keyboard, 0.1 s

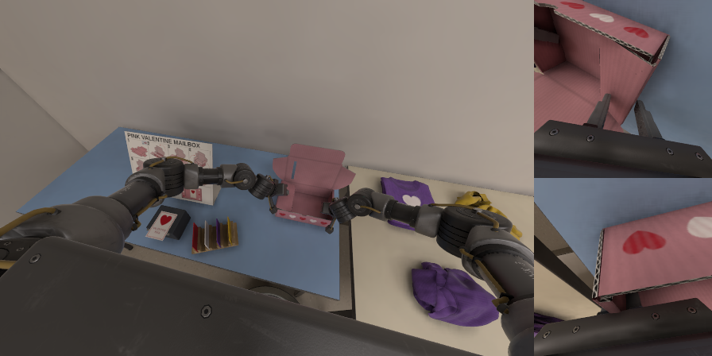R 295 753 397, 12 88 46, -97 1 23, 9. L 69 698 459, 44 80 41, -90 38 22, 42. Base. Camera 774, 0 79 61, 100 0 0

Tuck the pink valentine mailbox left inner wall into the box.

R> x9 L> d1 f6 i1 j3 x1
